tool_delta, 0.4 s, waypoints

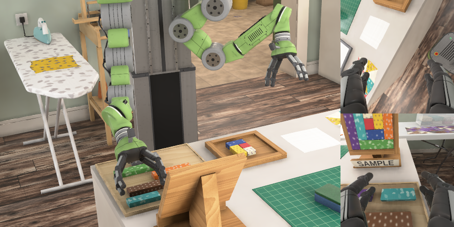R -123 784 1376, 32 50 -81, -93 0 -36, 106, tips 18 -61 147, 18 61 147, -18 61 147, -18 -61 147. L 399 727 1998, 1 88 -48, -73 33 59, 126, tips 18 74 147, 18 -74 147, -18 -74 147, -18 74 147. Base. Camera 857, -2 39 92, 100 6 0

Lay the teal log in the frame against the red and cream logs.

R473500517501500499501t500500500i500500500m500500500r500499500 L500500500 B500500500
